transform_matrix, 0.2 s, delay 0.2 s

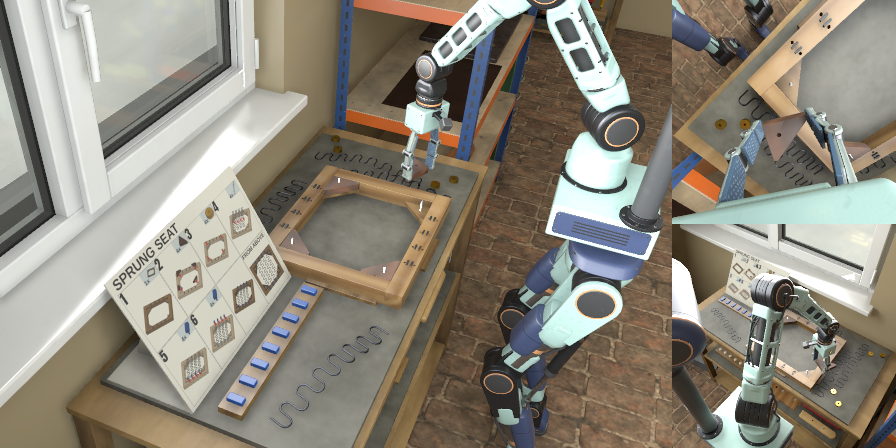R 443 -14 137, 0 -1 -100, 44 90 0, 73. Base. Camera 125 1468 1070, 27 -75 -60, -93 -38 5
matrix: -0.897 0.442 0.003 0.443 0.442 0.897 -0.005 -0.014 -0.005 -0.003 -1.000 0.137; gripper: 0.073
base: 0.000 0.000 0.000

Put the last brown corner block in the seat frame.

matrix: -1.000 0.027 -0.003 0.396 0.027 1.000 -0.003 0.044 0.003 -0.003 -1.000 0.120; gripper: 0.064
